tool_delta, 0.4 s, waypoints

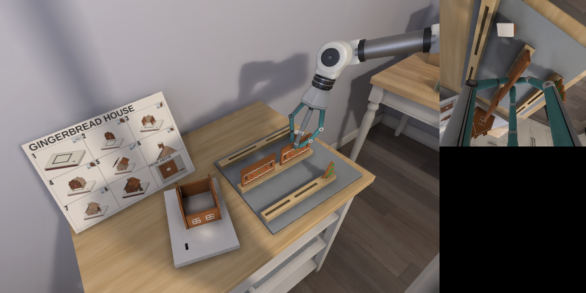R 207 596 622, -27 95 -17, 52 -1 -86, 15, tips 0 -17 200, 10 6 200, -11 6 200. Base. Camera 691, -6 68 73, 100 9 0

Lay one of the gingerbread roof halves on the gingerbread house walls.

R500499501500500500485t500508500i494496500m507496500 B500500500
